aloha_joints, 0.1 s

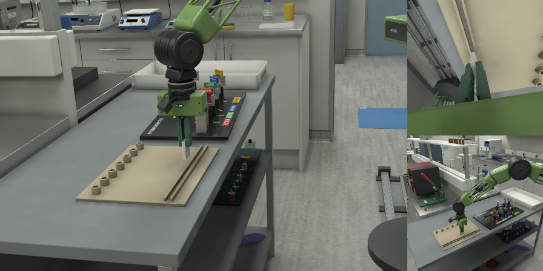R joints -19 68 63 0 49 -40, 1037 340 71, 0 0 -100, 86 -51 0, 7. Torso joints 849. Base. Camera 1363 1632 546, -26 -91 -32, -95 29 -6
[-0.334, 1.194, 1.095, 0.002, 0.856, -0.700, 0.06, 0.849, 0.000, 0.000, 0.000]

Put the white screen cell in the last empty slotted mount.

[-0.333, 1.194, 1.095, 0.004, 0.856, -0.703, 0.00, 0.849, 0.000, 0.000, -0.042]
